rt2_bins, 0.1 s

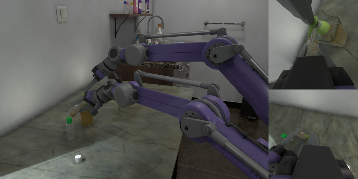R 745 -320 177, 69 6 -72, 10 -100 1, 0. L 760 -256 112, 85 -14 -51, -50 -53 -69, 42. Camera 219 523 524, 30 -89 -33, -95 -32 1

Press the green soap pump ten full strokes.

0 128 128 128 128 128 128 254 128 128 128 128 128 128 139
